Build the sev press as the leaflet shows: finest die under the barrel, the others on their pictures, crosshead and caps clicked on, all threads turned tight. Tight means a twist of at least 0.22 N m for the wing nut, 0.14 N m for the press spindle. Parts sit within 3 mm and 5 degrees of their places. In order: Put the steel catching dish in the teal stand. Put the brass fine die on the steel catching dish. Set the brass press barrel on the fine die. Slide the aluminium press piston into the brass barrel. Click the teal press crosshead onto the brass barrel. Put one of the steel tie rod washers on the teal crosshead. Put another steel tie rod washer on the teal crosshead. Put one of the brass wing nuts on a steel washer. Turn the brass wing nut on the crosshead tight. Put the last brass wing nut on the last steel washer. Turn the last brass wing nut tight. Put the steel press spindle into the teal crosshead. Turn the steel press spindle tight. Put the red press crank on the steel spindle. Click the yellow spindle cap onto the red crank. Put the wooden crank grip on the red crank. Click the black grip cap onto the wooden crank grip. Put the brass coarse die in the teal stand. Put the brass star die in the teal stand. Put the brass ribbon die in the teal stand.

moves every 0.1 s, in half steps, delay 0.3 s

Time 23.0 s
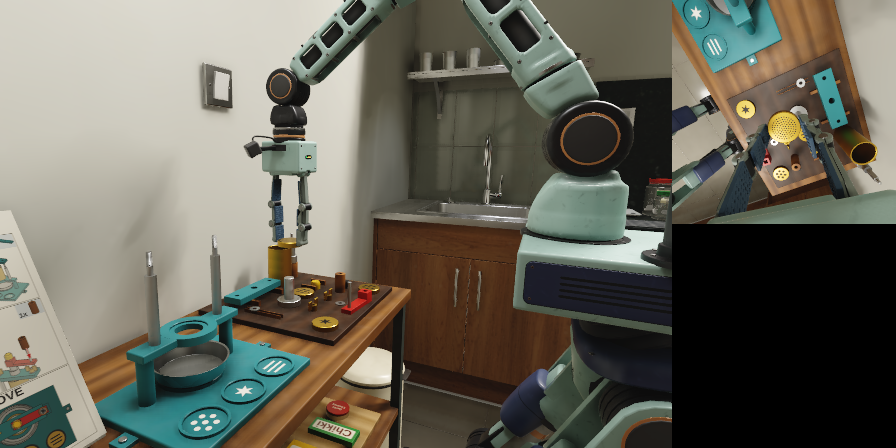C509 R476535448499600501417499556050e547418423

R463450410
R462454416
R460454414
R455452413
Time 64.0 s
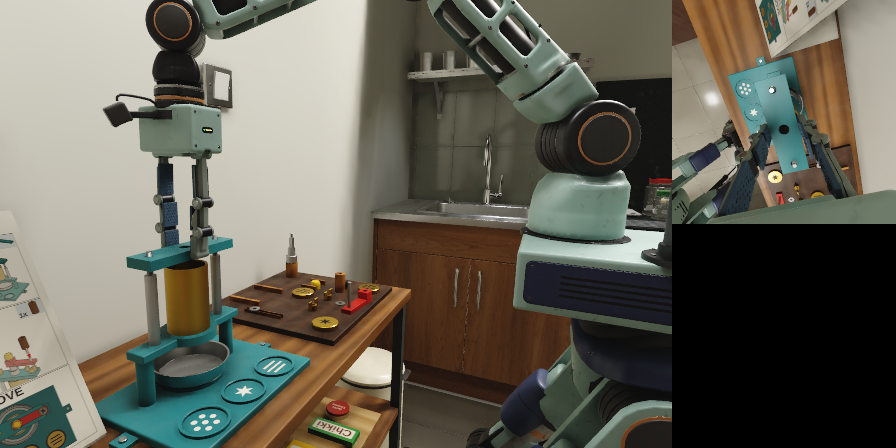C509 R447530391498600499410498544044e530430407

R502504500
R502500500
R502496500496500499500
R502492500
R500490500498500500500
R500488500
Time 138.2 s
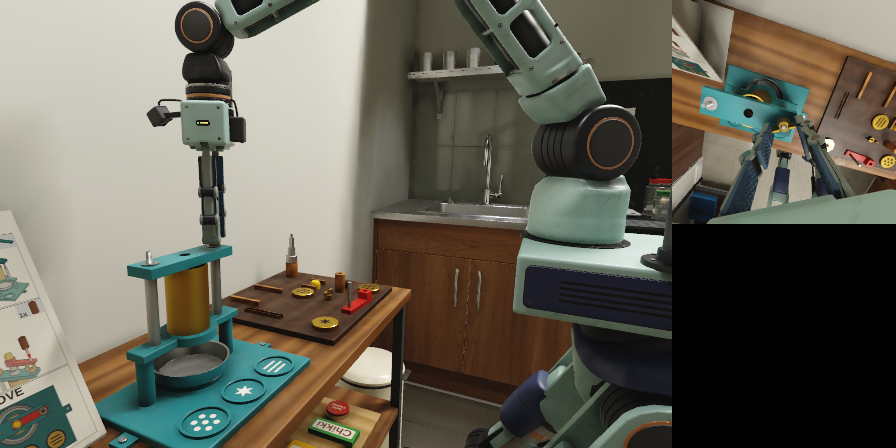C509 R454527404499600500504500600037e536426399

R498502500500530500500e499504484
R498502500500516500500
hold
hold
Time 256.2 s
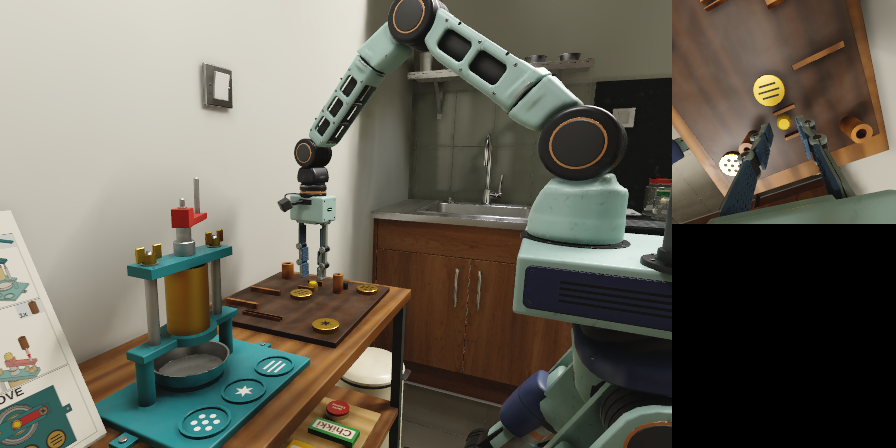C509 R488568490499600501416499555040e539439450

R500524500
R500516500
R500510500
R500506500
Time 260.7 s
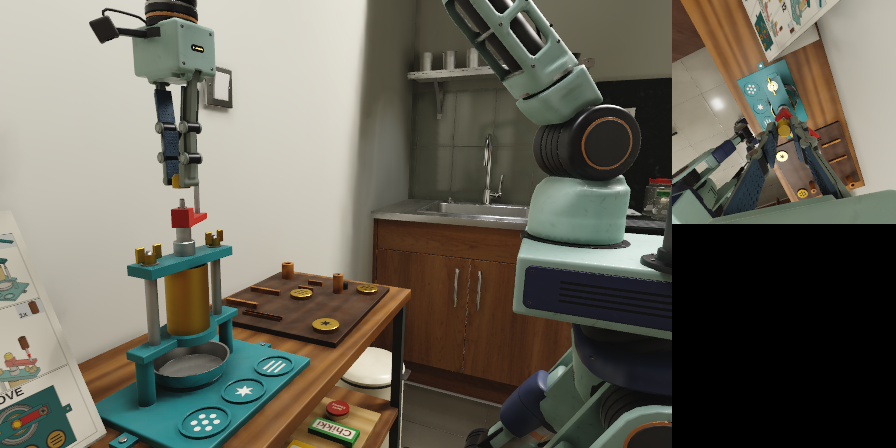C509 R447506391499600501417498556022e534428403

hold
R500502500
R500506500498500500500
R500508500
R500508500
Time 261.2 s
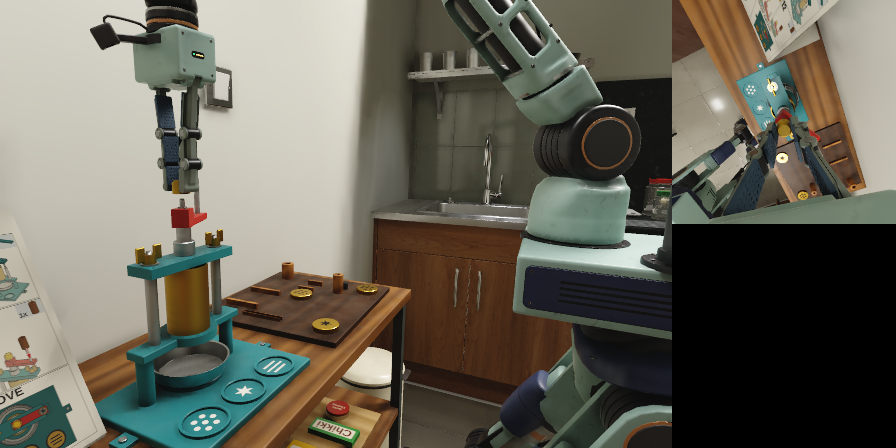C509 R447507391498600501417498556022e534428403

R500508500
R500510500
R500510500
R500510500
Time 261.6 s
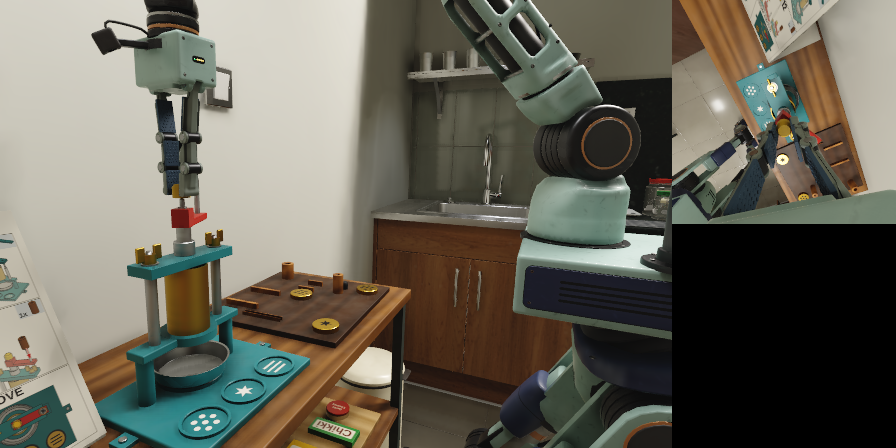C509 R447509391498600500417499556022e534428403

R500506500
hold
hold
R500504500
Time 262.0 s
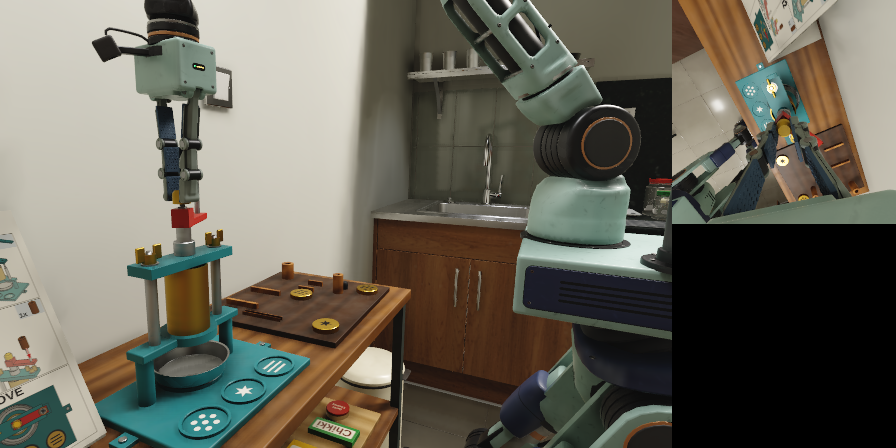C509 R447510391498600500417499556022e534428403

R500508500
R500512500
R500516500
R500520500500500498500
R500524500
R500528500
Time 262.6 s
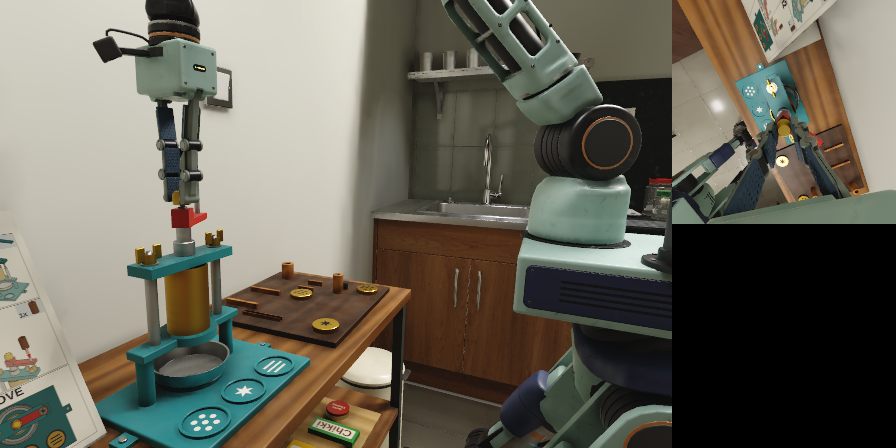C509 R447511391498600500417498556022e534428403

R500532500
hold
hold
R500524500
R500518500
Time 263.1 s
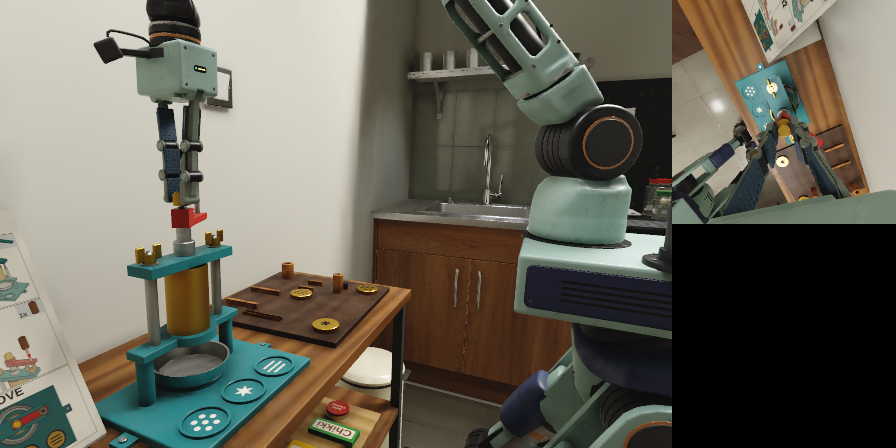C509 R447511391498600500417498556022e534428403

R500512500
R500506500
R500498500
R500494500
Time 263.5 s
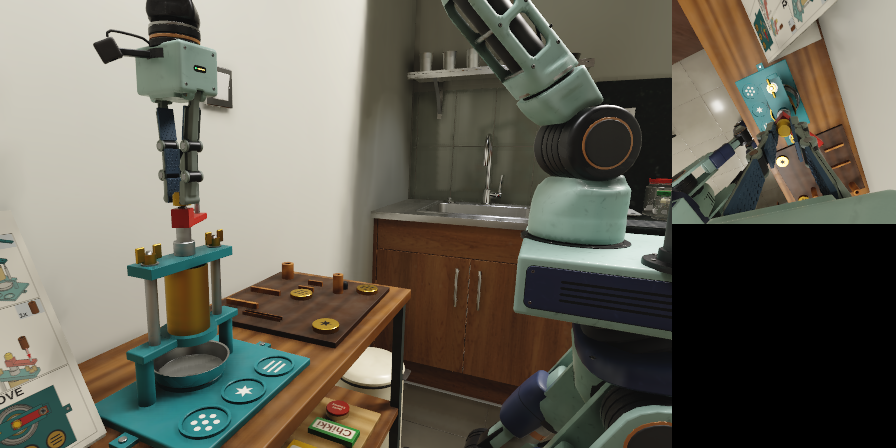C509 R447511391498600500417498556022e534428403

R500492500
hold
hold
R500496500500500500511
R500500500e498502492
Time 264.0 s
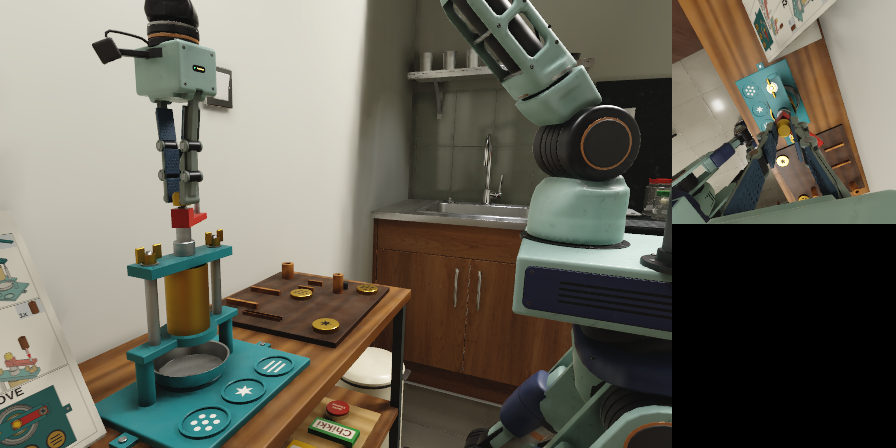C509 R447511391499600500417499556022e534428403

R500504500
hold
hold
hold
hold
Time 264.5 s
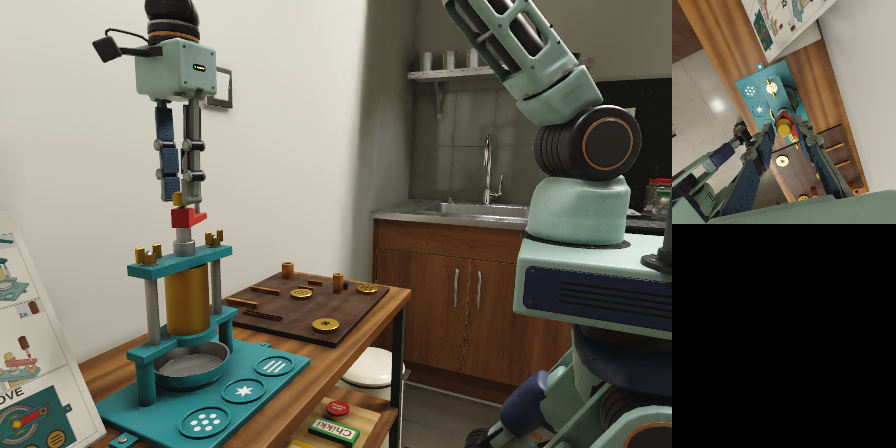C509 R447511391498600500417499556033e534428402

hold
R500482500
R503466504
R515464511
R530476525500500500507
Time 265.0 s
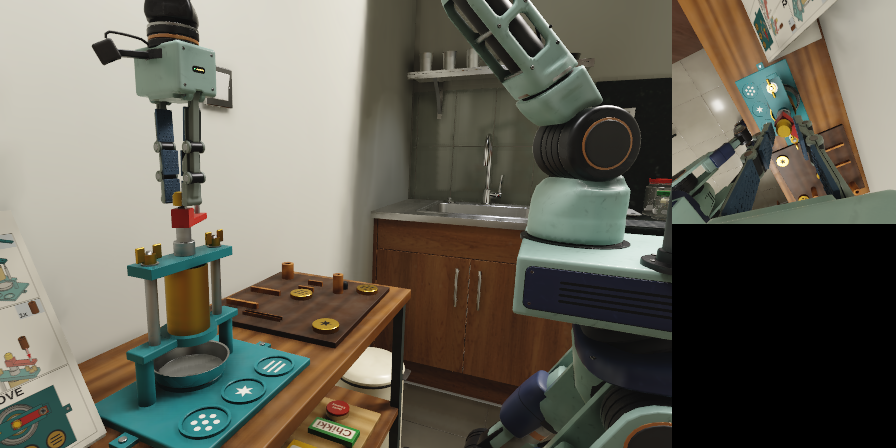C509 R447511391499600500417499556033e534428402

R550498543
R565520558
R569534567
R566540572
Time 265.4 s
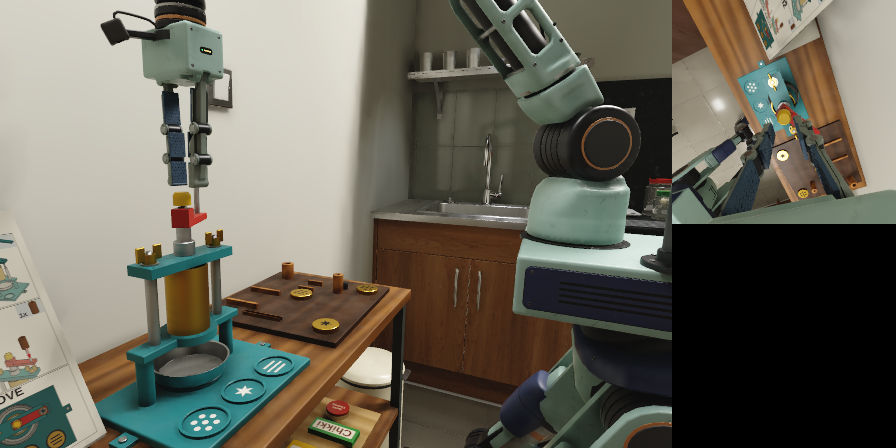C509 R452505395498600500417499555038e541423405

R561544579
R558544582
R552544583
R550546586
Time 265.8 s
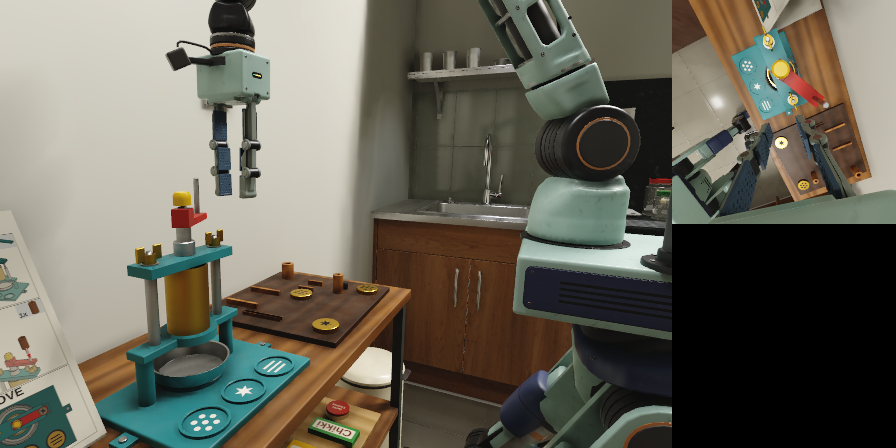C509 R466512410498600500417498555040e552416411

R546544586
R546544586
R546544586
R545544589502498498500
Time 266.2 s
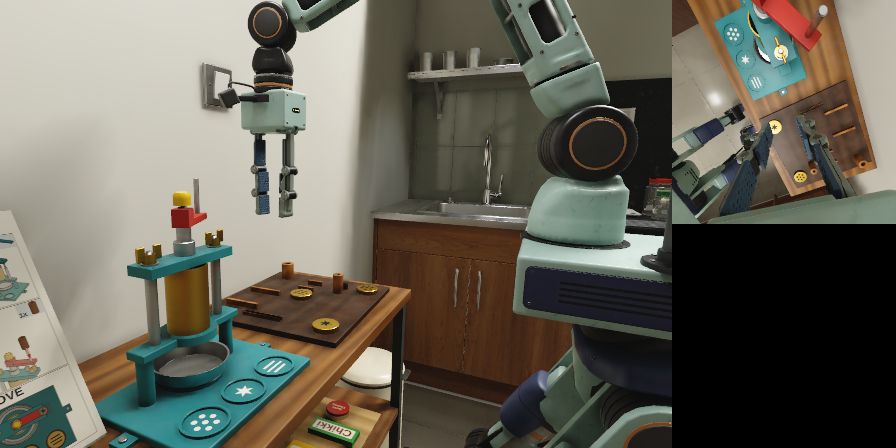C509 R477522429498600500417499556040e556414416

R543544589
R541544588
R543546587
R543548589
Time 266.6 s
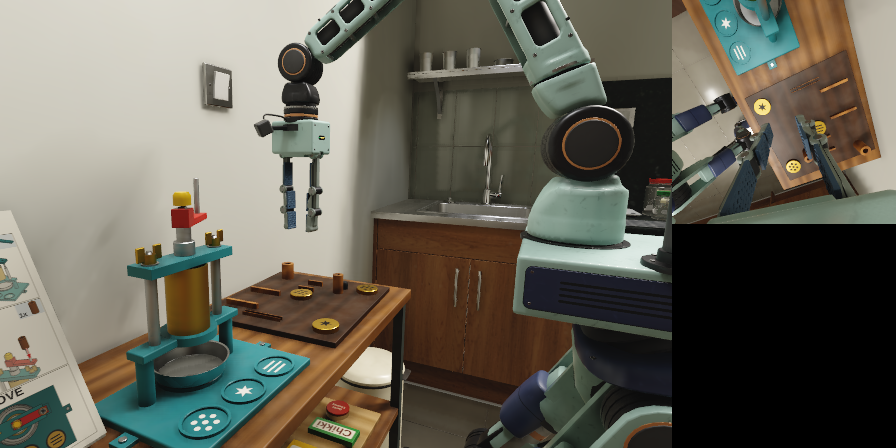C509 R486532448499600500416499555040e556415423

R542552583e486520540
R539556582
R533560573
R529562563500500500500
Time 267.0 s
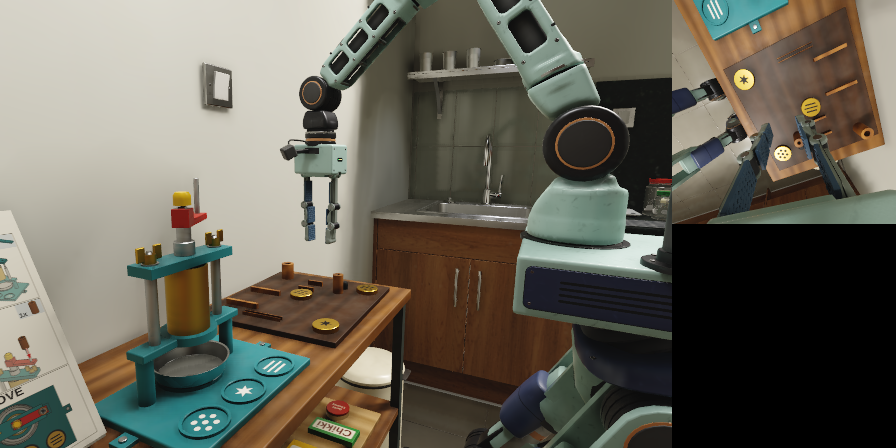C509 R495542468499600500416499555040e553419432

R521554541
R513544524
R504528509
R501518504
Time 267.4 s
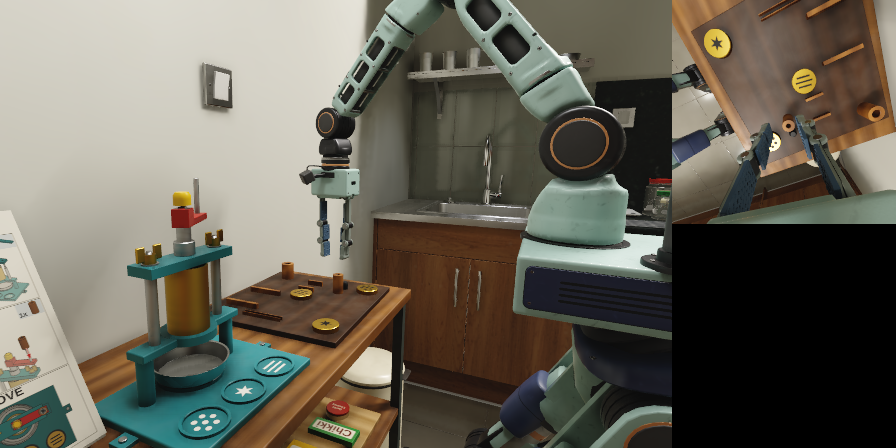C509 R502555483500600500416500555040e550426443

R498508500
hold
hold
hold
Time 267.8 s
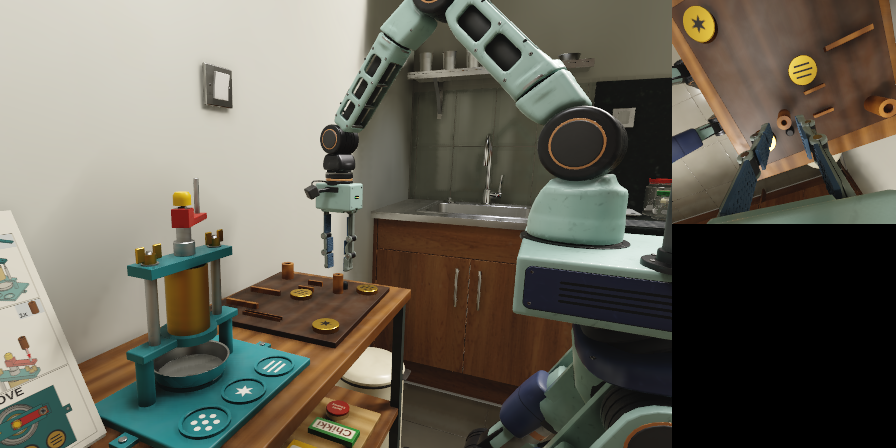C509 R503561485500600500416500555040e548428445

R502514500
R502528500500500502500
R502536498
R500532498
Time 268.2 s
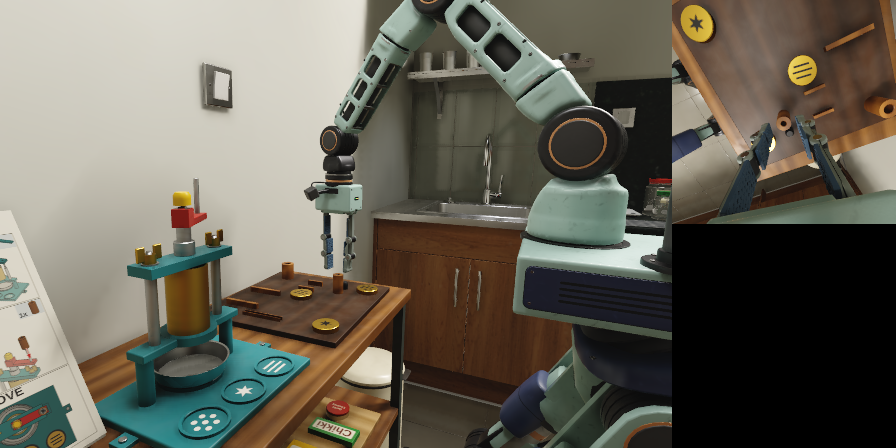C509 R503562485500600500416499555040e548428445

R500524500
R500516500
hold
R500502500
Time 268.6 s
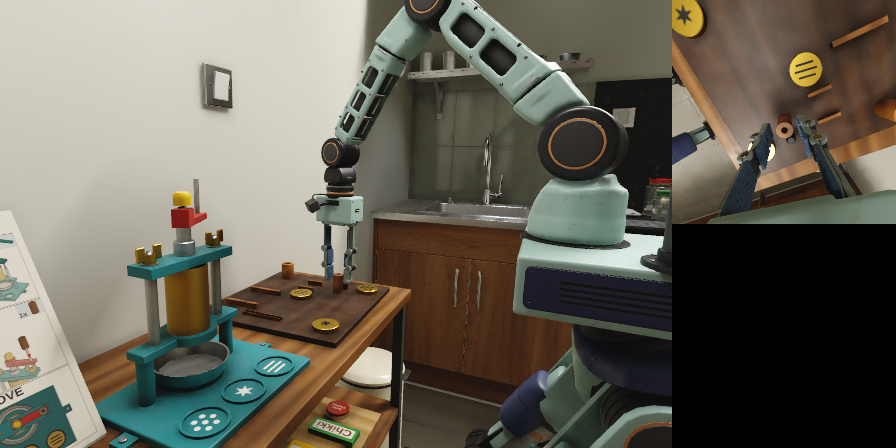C509 R503569485499600500416499555040e545432448

R500500500502500500460
hold
R500500500500500500500
hold
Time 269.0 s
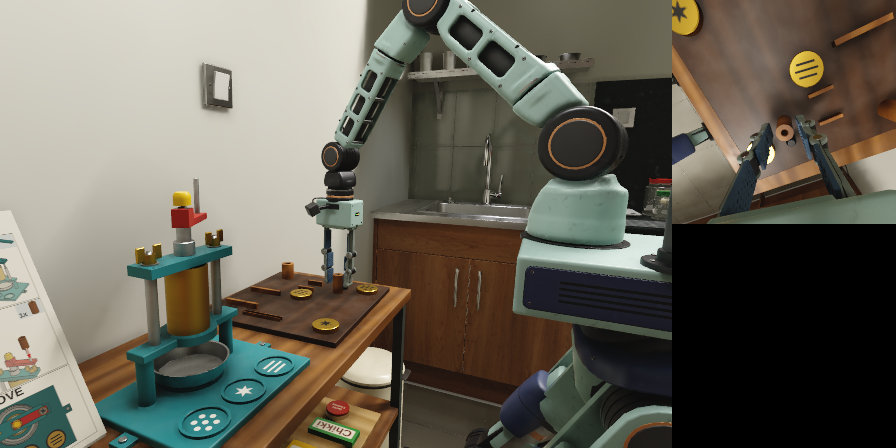C509 R503570485499600501416499555039e545432448

hold
hold
hold
hold
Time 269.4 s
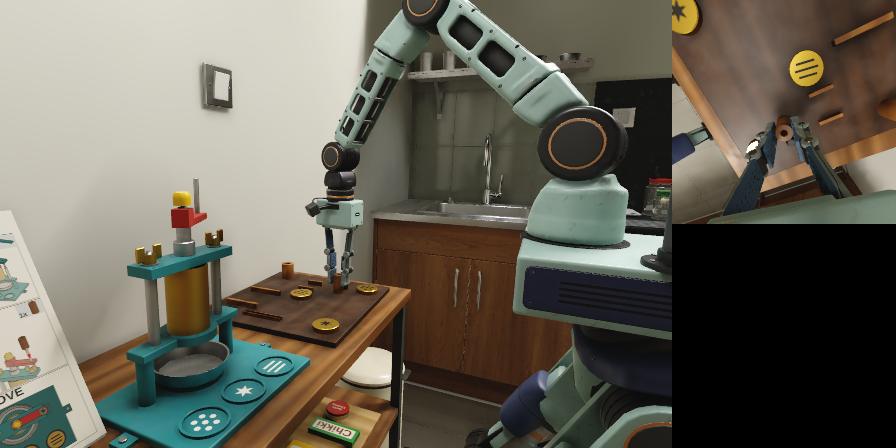C509 R503570485499600501416499555024e545432448

R498482498
R494464493
R483444479
R472434463
R459430449
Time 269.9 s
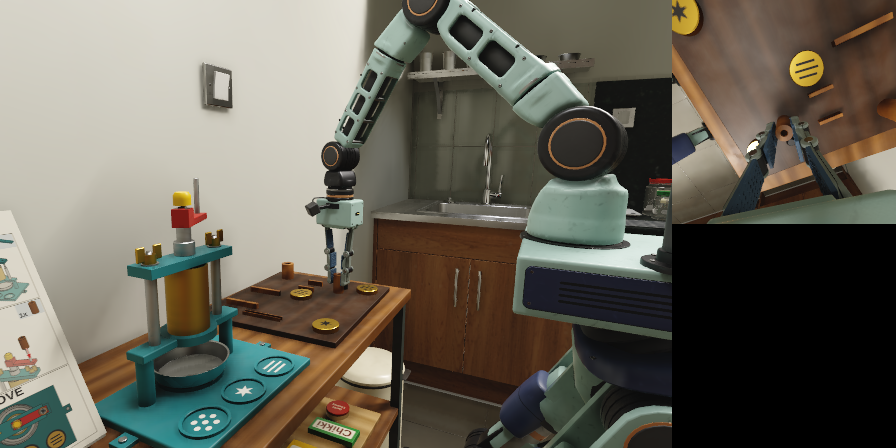C509 R503568485499600501416498555023e546430446

R453428440
R453432438
R451436439
R448436435
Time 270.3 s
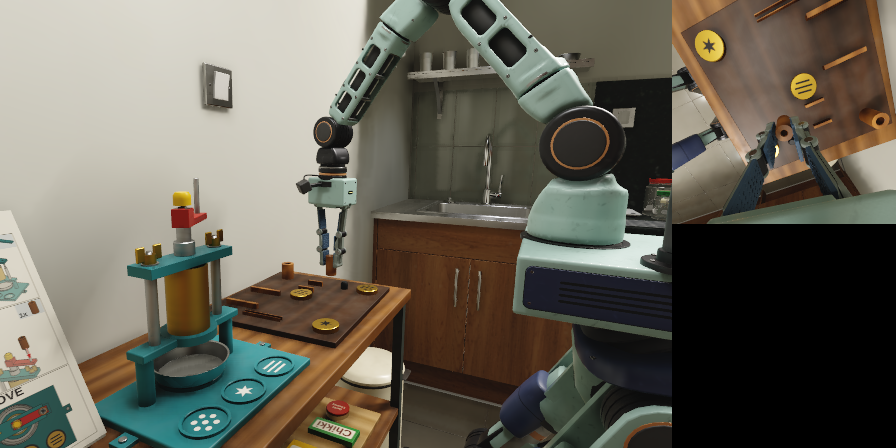C509 R496553475499600501416498555023e549423436

R450436437498502498500e500488459
R450436437
R450436435498500500500
R450436437
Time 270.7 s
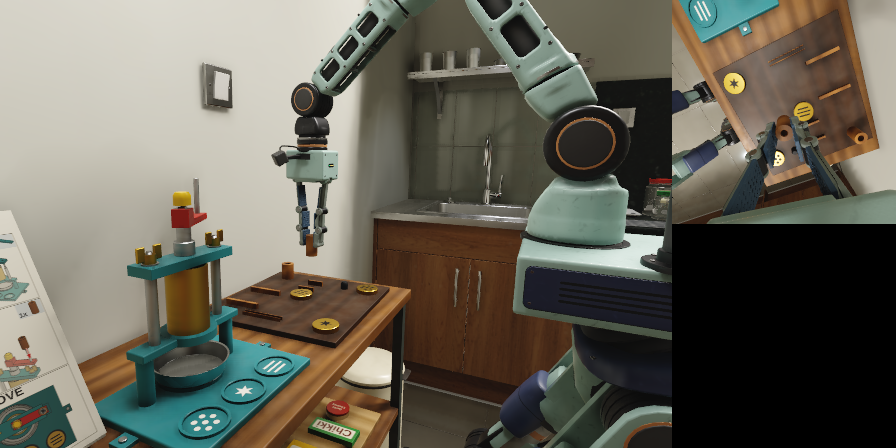C509 R486539461499600501416498555023e550419427

R451436439
R450436437498500500500
R450436435
R450438437498500500500
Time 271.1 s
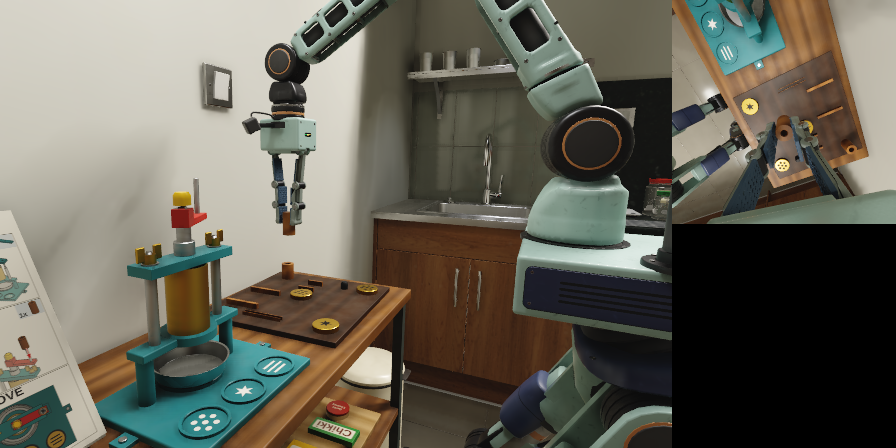C509 R475524447499600500417499555023e551417420

R449438439
R448436437
R450436435498500500500
R450440437
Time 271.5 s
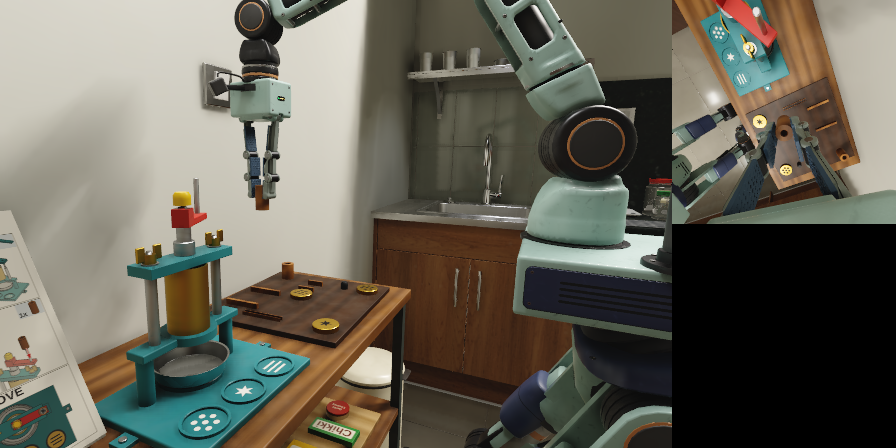C509 R464510433499600499417499555023e548419416

R451444439
R456458446
R462474455
R475498470
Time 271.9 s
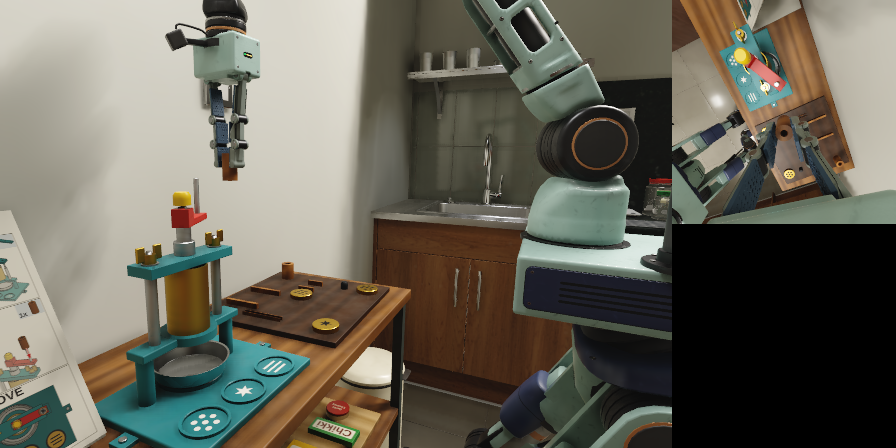C509 R454496419499600498417500555023e541423412

R487518484
R494522493
R500518498
hold
